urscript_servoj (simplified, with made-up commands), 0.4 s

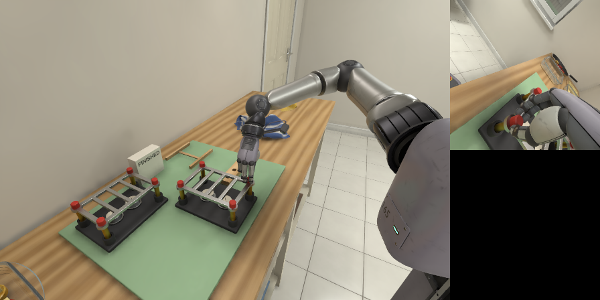R joints 142 75 31 118 -51 -54 -60, 390 -184 107, 0 0 -100, 14 99 0, 13, tips 12 26 105, 21 53 105, 5 52 105, -8 36 48. Torso joints 779. Base. Camera 329 312 497, 22 -83 -51, -97 -25 -2
servoj([2.4788, 1.3168, 0.5359, 2.0675, -0.8967, -0.9498, -1.0447])
rq_move(212)
set_thumb([0.012, 0.026, 0.105])
set_index([0.021, 0.053, 0.105])
set_middle([0.005, 0.052, 0.105])
set_ring([-0.008, 0.036, 0.048])
set_torso([0.779])
set_base([0.000, 0.000, 0.0000])

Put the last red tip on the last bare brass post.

servoj([2.5057, 1.3064, 0.5499, 2.0731, -0.8826, -0.9689, -1.0175])
rq_move(159)
set_thumb([0.012, 0.018, 0.105])
set_index([0.021, 0.060, 0.105])
set_middle([0.005, 0.060, 0.105])
set_ring([-0.008, 0.034, 0.052])
set_base([0.000, 0.000, -0.0001])
